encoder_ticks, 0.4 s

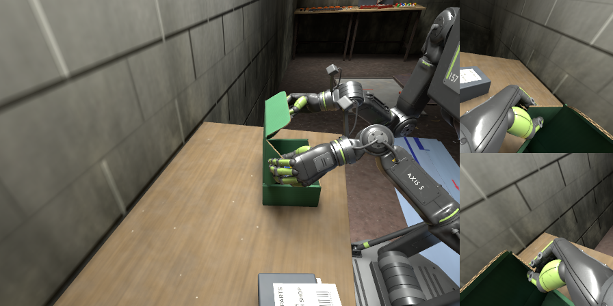R joints 5 9 -25 125 -30 -68 111, 513 -128 975, 79 46 -41, 50 -87 -1, 0, tips 18 34 124, 24 49 125, 5 47 122, -12 62 121, -27 49 109. L joints 8 12 -28 124 -29 -70 112, 517 129 970, 77 -45 -45, -51 -86 -1, 0, tips 15 -38 122, 21 -50 125, 7 -51 127, -13 -56 121, -29 -46 109. Torso joints 443. Base. Camera 514 649 1356, 18 -81 -56, -98 -17 -6
2110,2147,1759,3468,1704,1278,3310,0,18,34,124,24,49,125,5,47,122,-12,62,121,-27,49,109,2137,2188,1732,3459,1722,1249,3327,0,15,-38,122,21,-50,125,7,-51,127,-13,-56,121,-29,-46,109,443,0,0,2048

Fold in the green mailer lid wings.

2131,2120,1695,3448,1622,1227,3368,0,16,52,117,20,36,119,5,48,123,-12,61,121,-27,50,109,2158,2155,1672,3438,1641,1200,3375,0,17,-50,118,20,-39,121,5,-41,122,-12,-54,121,-28,-49,110,443,0,0,2048
